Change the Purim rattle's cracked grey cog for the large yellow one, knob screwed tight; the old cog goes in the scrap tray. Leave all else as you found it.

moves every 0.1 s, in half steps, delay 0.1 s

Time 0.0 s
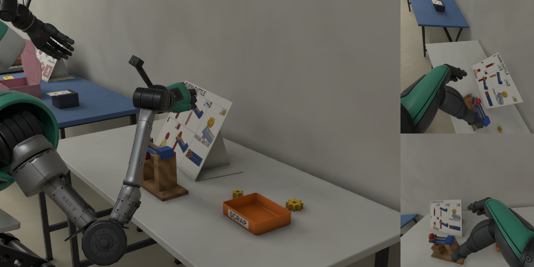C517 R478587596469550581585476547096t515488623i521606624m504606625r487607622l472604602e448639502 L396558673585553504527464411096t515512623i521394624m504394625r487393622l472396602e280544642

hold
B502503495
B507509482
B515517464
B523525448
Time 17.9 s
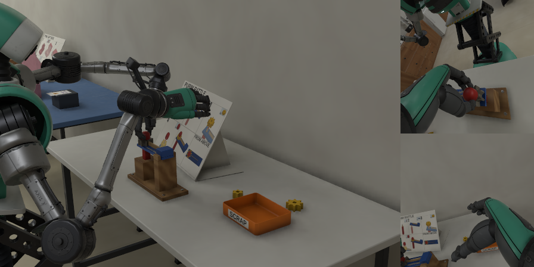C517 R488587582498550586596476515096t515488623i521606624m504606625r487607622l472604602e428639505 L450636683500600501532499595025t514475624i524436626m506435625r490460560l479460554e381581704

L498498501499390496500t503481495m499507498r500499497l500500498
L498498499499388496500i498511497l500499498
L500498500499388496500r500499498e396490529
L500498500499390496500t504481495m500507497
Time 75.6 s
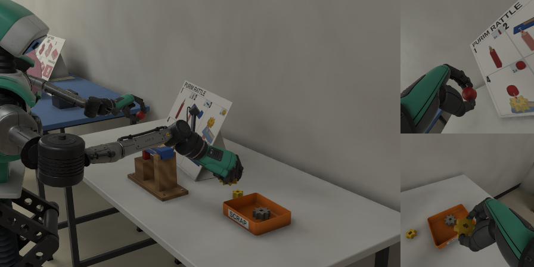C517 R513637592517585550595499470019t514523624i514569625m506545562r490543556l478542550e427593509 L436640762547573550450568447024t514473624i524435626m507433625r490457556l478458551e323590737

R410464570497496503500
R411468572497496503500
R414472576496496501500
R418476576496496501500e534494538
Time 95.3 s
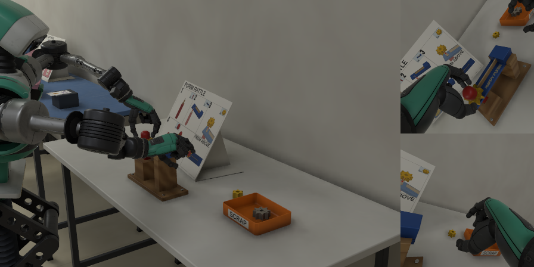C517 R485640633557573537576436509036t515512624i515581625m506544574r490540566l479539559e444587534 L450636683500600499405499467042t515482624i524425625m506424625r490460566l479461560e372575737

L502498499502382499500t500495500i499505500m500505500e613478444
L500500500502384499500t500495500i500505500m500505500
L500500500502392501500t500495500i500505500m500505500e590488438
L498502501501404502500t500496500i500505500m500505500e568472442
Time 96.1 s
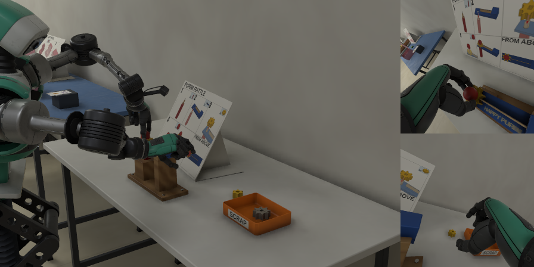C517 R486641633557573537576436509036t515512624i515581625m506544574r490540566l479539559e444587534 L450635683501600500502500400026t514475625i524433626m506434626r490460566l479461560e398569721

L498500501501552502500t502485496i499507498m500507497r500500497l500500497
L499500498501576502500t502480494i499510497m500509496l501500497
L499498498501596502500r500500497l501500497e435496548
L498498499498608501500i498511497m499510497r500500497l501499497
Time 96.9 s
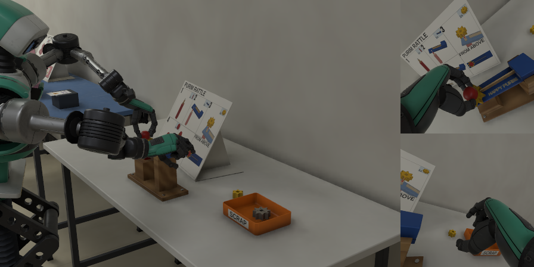C517 R486641633557573537576436509036t515512624i515581625m506544574r490540566l479539559e444587534 L450636683499600501405500469024t516473624i523434626m505435625r490460560l479460554e369572738

Re499504498 L498500499498608501500r500499497l500499498
L498500499498600501500
L498502501498594501500e479512506
L498500501498590501500
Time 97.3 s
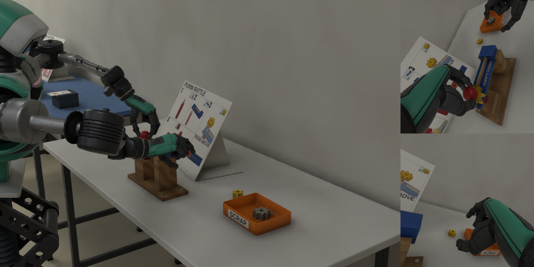C517 R486641633557573537576436509036t515512624i515581625m506544574r490540566l479539559e444588534 L450636683500600501408500539024t515473624i523434626m505435626r490459557l479459552e359576741

L498502501499590502500t500481495r500499499l500499499
L498502501499594502500e538498495
L500502500499598504500
L500502500499604504500r499499499
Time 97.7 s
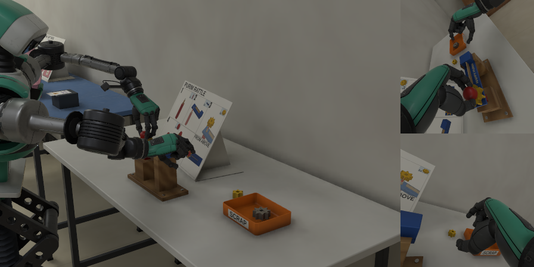C517 R485641633557573537576436509036t515512624i515581625m506544574r490540566l479539559e444588534 L450636683501600501443500582024t514473624i523434626m505435626r490458557l478458551e365576739

L499502498499610504500e586504473
L498502499499614502500
L500502500501616502500e597500455
L500502500501618502500
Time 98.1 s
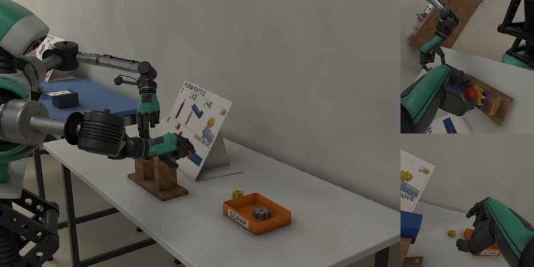C517 R486640633557573537576436509036t515512624i515581625m506544574r490540566l479539559e444588534 L450635683501600500515500599024t514474625i523434625m505435626r490458556l478458551e382577733

L500502500503618503500e591496440
L500502500503612503500
L500502500503602503500
L500502500502584501500t501490498i500505499m500504499e546496457
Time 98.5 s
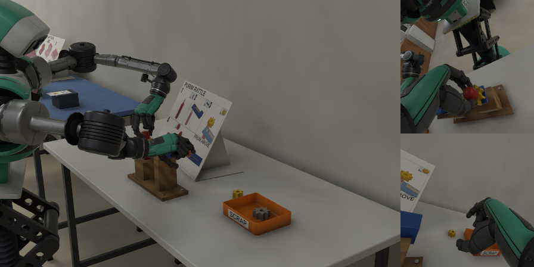C517 R486640633557573537576436509036t515512624i515581625m506544574r490540566l479539559e444588534 L450636683501600499580500560024t514474625i523434625m505435625r490458556l478458551e398577722

L500500500502560501500t500499500i500499500m500499500
Lt500501500
L500502500502496501500t499501500i500498500m500498500
L498502501500462500500t499502500i500498500m500498500
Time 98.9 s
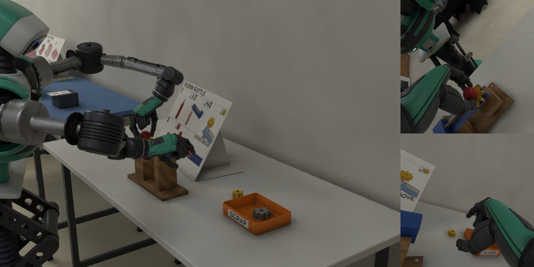C517 R486641633557573537576436509036t515512624i515581625m506544574r490540566l479539559e444588534 L450636683500600500595500531028t515476625i524433626m505433626r490458556l478458551e401576719

L498500501500434500500t500502500i500497500m500497500e469502530
L498500501499410498500t500508499i500492500m500492500r500500503l500501503
L498500501499396498500t501506500i500494500r500501504e436500552
L498498501499386498500t501504500m501495500r501503504l501502506
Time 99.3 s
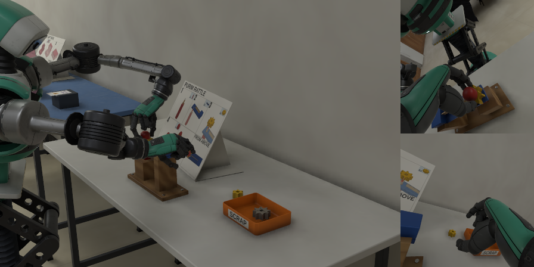C517 R486641633557573537576436509036t515512624i515581625m506544574r490540566l479539559e444588534 L450636683500600500564500577040t514482624i524426626m505427626r490458558l478459553e393577727

L498498501499382498500t501500500r500501505e412494555
L498498501499382498500r500500504l500500503
L500498500497382497500r500500504l500500502
L500496500497386497500r500500502l500500502
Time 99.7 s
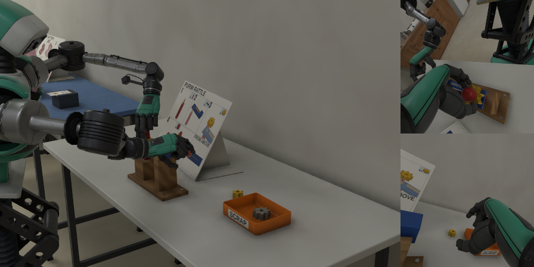C517 R486641633557573537576436509036t515512624i515581625m506544574r490540566l479539559e444588534 L450636683499600501499499600042t515482624i524425626m506425626r490459563l478460557e375577736

L498498499497392497500r500500502e419494524
L499496498499398496500
L499496498499404496500r500500501
L499498498499408498500
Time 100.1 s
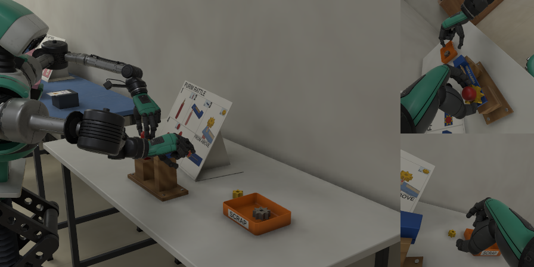C517 R486640633558573537576436509036t515512624i515581625m506544574r490540566l479539559e444587534 L450636684499600500432499573042t515482624i524425626m506425626r490459565l478460559e361575740

L499498496499410498500e485504505
Re501504496 L499498496501410498500e502512501
Re501504496 L501498498501406498500e522518498
L502496499501396498500
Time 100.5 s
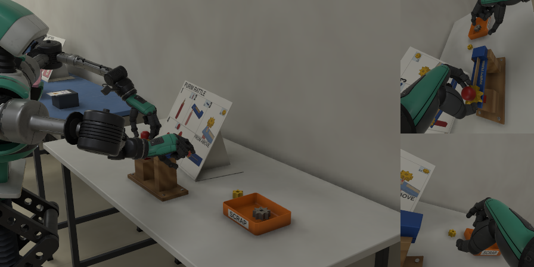C517 R486641633557573537576436509036t515512624i515581625m506544574r490540566l479539559e444588534 L450636683499600500402499519042t515482624i524425626m506425626r490460566l478460559e361577740

L502498499501388498500
L502496499501384498500
L502496501502382499500t500496500i500504500m500504500e610474455
L502498501502382499500t500495500i500506500m500506500
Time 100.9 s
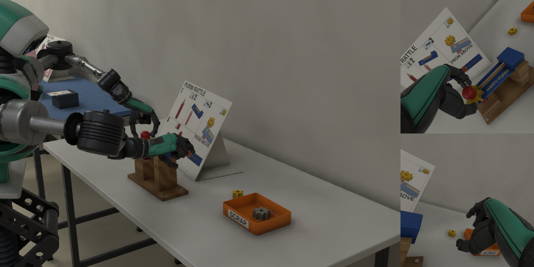C517 R486640633557573537576436509036t515512624i515581625m506544574r490540566l479539559e444588534 L450636683500600499416500446042t515482624i524425626m506425626r490460566l478460559e378575735

L502498499502384501500t500495500i500506500e605488438
L499500498502394501500t500495500i500506500m500506500e588480437
L500498500502408501500t500496500i500506500m500506500e565456439
L499498502502432501500t500496500i500506500m500506500e542454452
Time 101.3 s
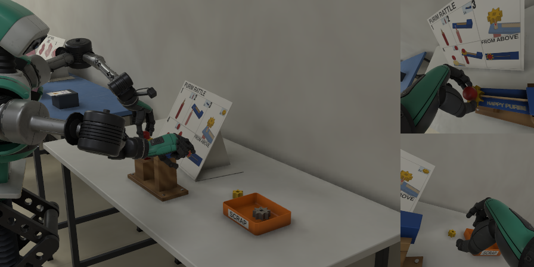C517 R486641633557573537576436509036t515512624i515581625m506544574r490540566l479539559e444588534 L450636683501600499484500401028t515476625i524433626m506432626r490460566l478460559e395570723

L498498501501454502500t500498499i500502499m500502499e526466467
L498498501501478502500t501491498i499504499m500504498r500500499l501500499
L500498500500492500500t502484495i499507497m499507496r500500497l501500497
Lt502481495i498509497m499509496
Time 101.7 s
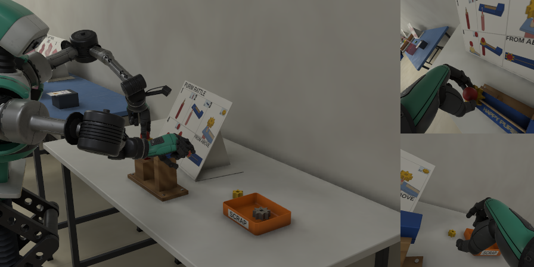C517 R486640633557573537576436509036t515512624i515581625m506544574r490540566l479539559e444588534 L450636683500600500505500400026t515475624i524434626m506434626r490460565l479460559e398566719

Lr500500497
Lt502482495i498510497m500509497r500500497l500500498
Ll500500498
Lr500500497l500499498
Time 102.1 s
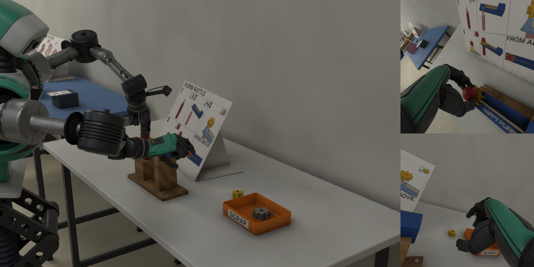C517 R486641633557573537576436509036t515512624i515581625m506544574r490540566l479539559e444588534 L450636683500600500505500400024t515474624i523434625m506434625r490460561l479460556e398566719

L498496501
Lr500499497l500499498
hold
hold
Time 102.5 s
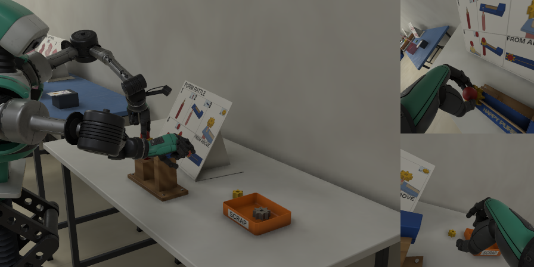C517 R486641633557573537576436509036t515512624i515581625m506544574r490540566l479539559e444588534 L450636684500600500505500400024t515474624i523435625m506434625r490459558l478459553e398566719

L498496499500514500500r500499498l500499498
L498496499500530500500
L498498501500556500500e469486522
L500498500500578500500r499498499
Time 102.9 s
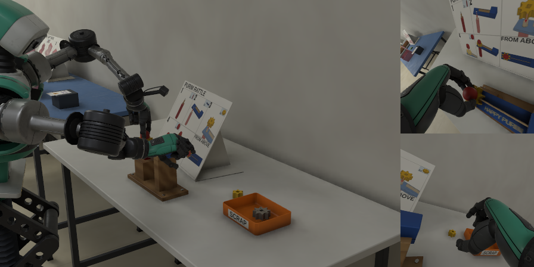C517 R486641633557573537576436509036t515512624i515581625m506544574r490540566l479539559e444588534 L450636684500600500485500401024t516474624i523434625m506435625r490458556l478458551e395565722

L498498499501598502500
L498498499500610500500
L498498499500616500500e399516561
L497498497500618500500
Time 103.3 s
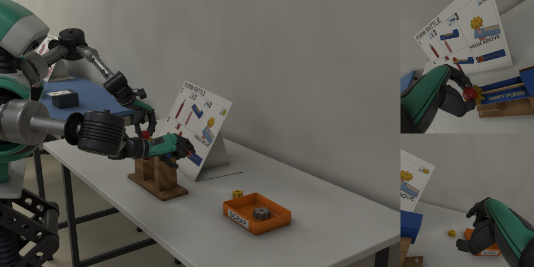C517 R486641633557573537576436509036t515512624i515581625m506544574r490540566l479539559e444588534 L450636684499600500424499436024t516474624i523434625m506435625r490457556l478458551e379566732

L497500497500616500500
L498500499500612500500
L498500499498604499500e429530521
L498500499498596501500
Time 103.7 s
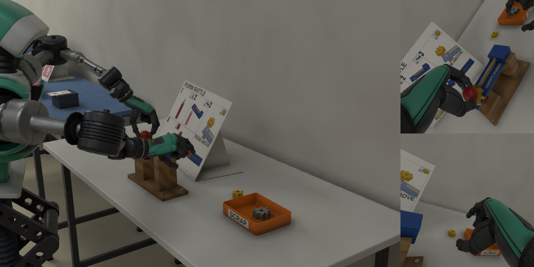C517 R486641633557573537576436509036t515512624i515581625m506544574r490540566l479539559e444588534 L450636684499600501400499507024t516474624i523434625m506435625r490457556l478458551e362573740

L498500499498592501500t500482495
L498500499498590501500
L498500501498590501500
L498502501498592501500
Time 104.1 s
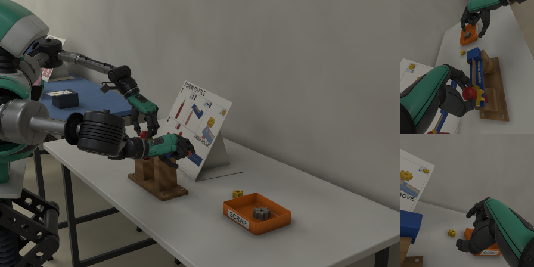C517 R486641633557573537576436509036t515512624i515581625m506544574r490540566l479539559e444588534 L450636683500600501423499564024t515474624i523434625m506435625r490457556l478458551e360575740

L500502500499598502500
L500502500499604502500
L500502500501610502500e586500473
L499502498501614502500
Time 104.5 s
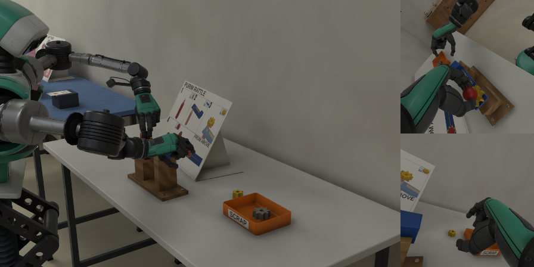C517 R486641633557573537576436509036t515512624i515581625m506544574r490540566l479539559e444588534 L450636684500600500483500599024t515474624i523434625m506435625r490457556l478458551e373576737

L499500498501616502500
L500500500501618502500e595504449
L500500500501618502500
L500498500503612503500e579496441
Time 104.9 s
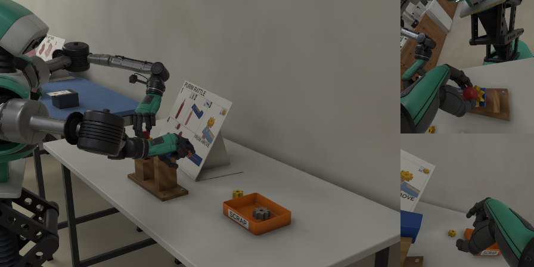C517 R485641633557573537576436509036t515512624i515581625m506544574r490540566l479539559e444588534 L450636683501600499560500580024t515474624i523435625m506435625r490457556l478458551e391577728

L502498499502602501500
L500498500502586501500t500490498i500506499m500505499e547490455
L498498499502562501500t500499500i500501500m500501500
L500498500502532501500t500501500i500499500m500499500
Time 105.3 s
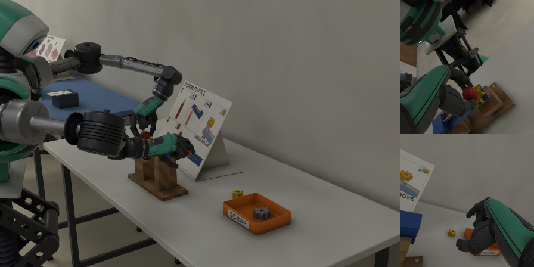C517 R486641633557573537576436509036t515512624i515581625m506544574r490540566l479539559e444588534 L450636683500600499594500533025t516475624i524434625m506435626r490457556l478458551e401576719

L500498500502498499500t500501500i499498500m500498500
L500500500502466499500t499501500i500497500m500497500
L498500501502436499500t500502500i500497500m500497500e473500527
L498500501499414498500t500507500i500493500m500492500r500501502l500501501
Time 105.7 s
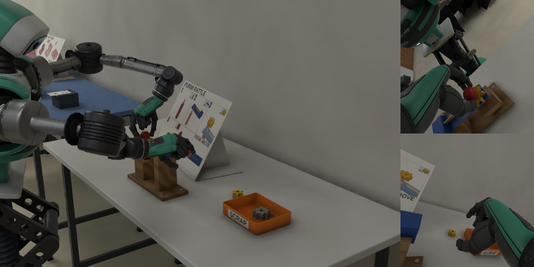C517 R486640633557573537576436509036t515512624i515581625m506544574r490540566l479539559e444588534 L450636683500600501583500555032t515478624i524431625m506431626r490457556l478458551e399576721

L499500502499396498500t500506500r500502506l501502505
L499500502499386498500t500503500r500501504l500501504e421504559
L499500502499382498500r501503504l501501506
L498498501497382497500r501502504l501501504e405492551
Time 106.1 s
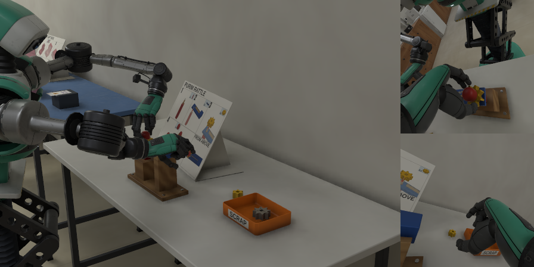C517 R486641633557573537576436509036t515512624i515581625m506544574r490540566l479539559e444588534 L450636684500600501531499595042t515482624i523425626m506425626r490459561l478460556e385577732

L498498499497382497500
L498496499499386496500r500500502
L499498498499392496500r499500502l500500501
L500498500497398497500e432494518
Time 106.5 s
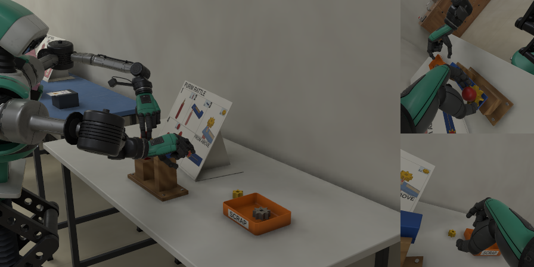C517 R486641633557573537576436509036t515512624i515581625m506544574r490540566l479539559e444588534 L450636684500600501455499589042t515482624i523425626m506425626r490460564l479461559e367576739

L499498498497404497500
L499496498499410498500r500499501
L499498496499412498500e483506505
L499498498499410498500e499514502
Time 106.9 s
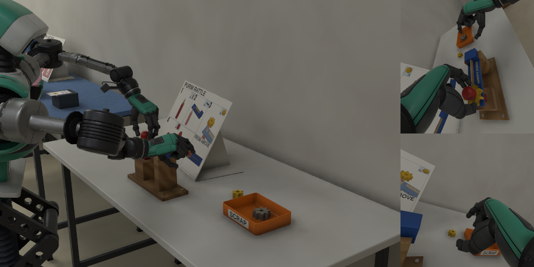C517 R485641633557573537576436509036t515512624i515581625m506544574r490540566l479539559e444588534 L450636683499600500407500537042t515482624i523425626m506425626r490460566l479461559e359575740

Re499508498 L499500498499408498500e518518499
Re500496500 L502496499502398499500
L502496499502390499500
L500500500501384498500
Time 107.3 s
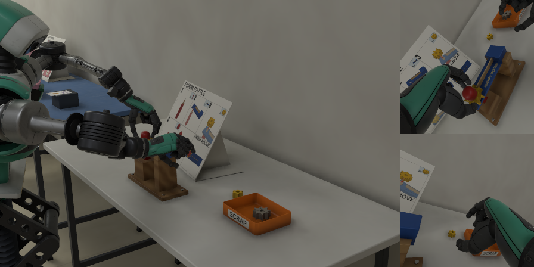C517 R486640633557573537576436509036t515512624i515581625m506544574r490540566l479539559e444588534 L450636684499600499403499477042t515482624i523425626m506425626r490460566l479461559e367576739

L502500499501384498500t500498500i500503500m500503500
L502498499502382499500t500495500i500505500m500506500e615480443
L502500499502384501500i500505500
L500498500502392501500t499495500i500505500m500506500e591480435
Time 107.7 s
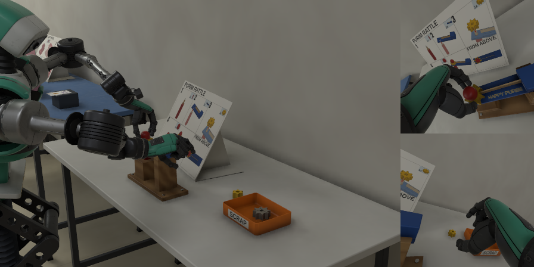C517 R486640633557573537576436509036t515512624i515581625m506544574r490540566l479539559e444588534 L450636684501600499449500414033t516478624i523429626m506430626r490460566l479461559e387573730

L498500501501404502500t499496500i500506500m500506500e570470440
L498498501501426502500t500496500i500506500m500506500
L498498501501450502500t501500500i500503500m500501499
L498500499501486502500t501493498i500502499m500503498r500500499
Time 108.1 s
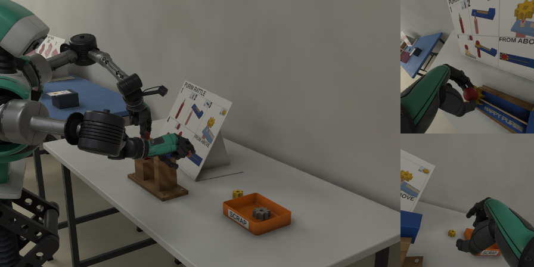C517 R486641633557573537576436509036t515512624i515581625m506544574r490540566l479539559e444588534 L450636684501600500500500400027t514476625i524434626m506434626r490460566l479461559e397570721

L499500498501518502500t502486496i499505498m500506497r500500497l500500497
L500500500501552502500t502480495i499509497m500509497l501500497e473486521
L498498501501576502500t501482495r500500497
L498498499500596500500i499510497m500509497r500500497l501499498
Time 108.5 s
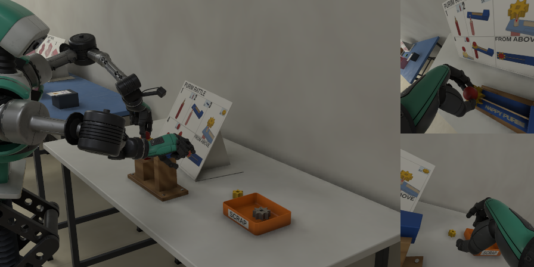C517 R486641633557573537576436509036t515512624i515581625m506544574r490540566l479539559e444588534 L450636683500600500472500404024t516473624i524433625m506434625r490460563l479461557e393568724

L498498499500608500500l501499498e413504559
L498498499500616500500r500500497l500500498
L498498499500618500500r500500497l500500498
L497500497500618500500
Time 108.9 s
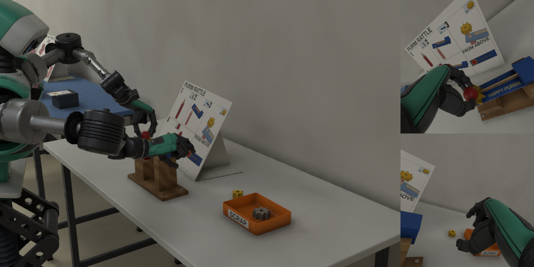C517 R486641633557573537576436509036t515512624i515581625m506544574r490540566l479539559e444588534 L450636684499600500413499451024t516473624i524434625m506434625r490460560l479460554e374571736

L497500497500616500500r500499497l500499498e406530534
L498500499498608501500
L498500499498600501500
L498500499498594501500r500499499l500499499
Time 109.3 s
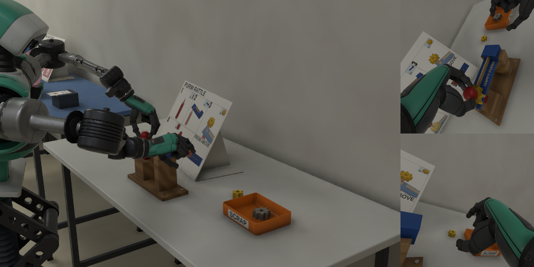C517 R486641633557573537576436509036t515512624i515581625m506544574r490540566l479539559e444587534 L450636684500600501403499524024t515473624i524434625m506434625r490459557l478459552e360576740

L498500499498592501500
L498500501498590501500e516500499
L498502501499592502500r499499499l500500499
L498502501499596502500
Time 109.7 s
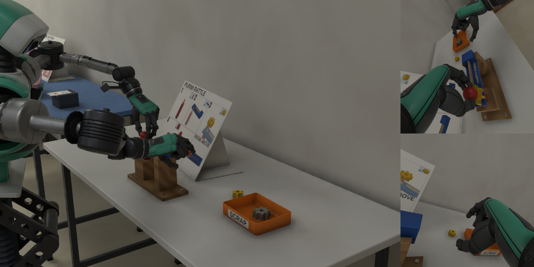C517 R485641633557573537576436509036t515512624i515581625m506544574r490540566l479539559e444588534 L450636684501600501436499577024t515473624i524434625m506434625r490458556l478458551e362577740

L498502499499604502500e570498481
L498502499499612504500
L498502499501616504500
L499502498501618504500e597506455
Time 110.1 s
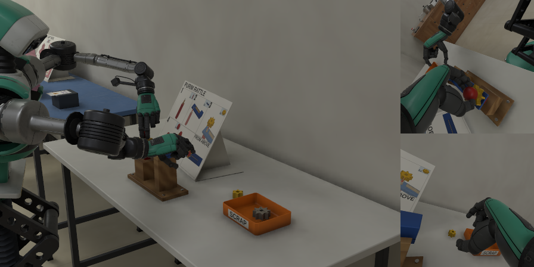C517 R486641633557573537576436509036t515512624i515581625m506544574r490540566l479539559e444588534 L450636683501600500515500599024t515473624i524434625m506435625r490458556l478458551e378577735

L500500500501618502500
L500500500501616502500e589500442
L498500501501610504500
L500500500503602503500e561494446
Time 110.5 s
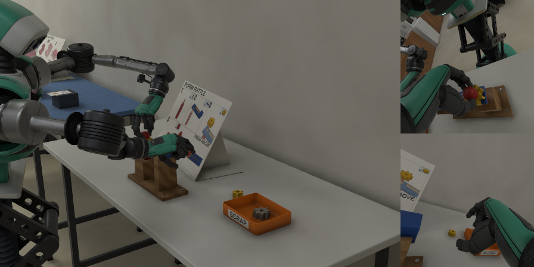C517 R486641633557573537576436509036t515512624i515581625m506544574r490540566l479539559e444588534 L450636683501600499575500566024t515474624i524434625m506435625r490458556l478458551e395577725

L500500500502584501500t501491498i499505499m500504499
L500500500502560501500t499500500i500501500m500501500
L498500501502536501500t500501500i500499500m500499500
Lt500501500i500498500m500498500
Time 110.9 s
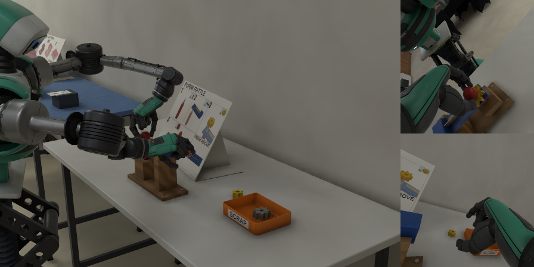C517 R486641633557573537576436509036t515512624i515581625m506544574r490540566l479539559e444588534 L450636683500600500596500527027t515476624i524434625m506434625r490458556l478458551e401577719

Lt500501500i500497500m500497500
L500500500500500500500t500502500i500497500m500497500
Lt500507500i500493500m500492500r500500503l501501503
Lt500506500r500501503
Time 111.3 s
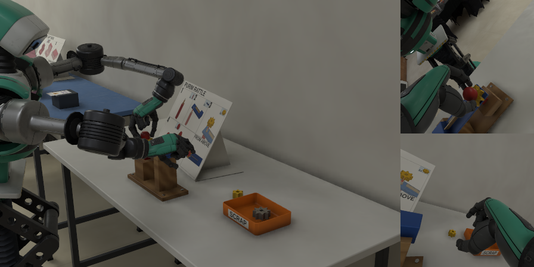C517 R486641633557573537576436509036t515512624i515581625m506544574r490540566l479539559e444588534 L450636683500600500597500525034t515478624i524429625m506430625r490458556l478459551e402577718

Lt500504500r500502507l501502506
L499498498500498500500r500500504
L499500498500486500500r500500503e495494504
L499500498500470500500r500500502l500500502
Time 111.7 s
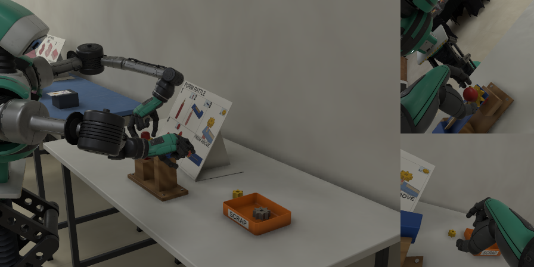C517 R486641633557573537576436509036t515512624i515581625m506544574r490540566l479539559e444588534 L450636683500600500596500528042t515482624i524425625m506425625r490459562l479461557e401577719

L500500500499444498500r500500502l500500502
L498500501499422498500r500500502e461506539
L499500502499402498500r500500502
L498498501499390498500l501500501e430496554
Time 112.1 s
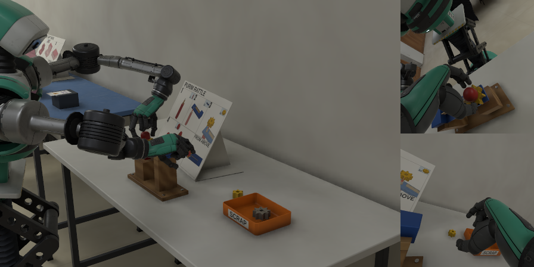C517 R486641633557573537576436509036t515512624i515581625m506544574r490540566l479539559e444588534 L450636683500600501571499570042t515482624i524425625m506425625r490459565l478461559e394577725

L498498501498384499500
L498498501498384499500r500501501
L498500501498382499500e403498547
L498498501499384496500
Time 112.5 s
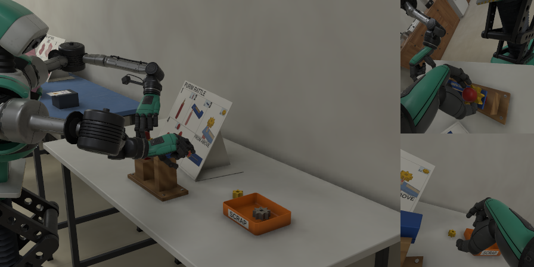C517 R486641633557573537576436509036t515512624i515581625m506544574r490540566l479539559e444587534 L450636683499600501499499600042t515482624i524425625m506425625r490460566l479461560e377577735

L498496501499388496500
L498498499499394496500
L499496498499402496500
Re502500499 L499496498499408496500e458490506
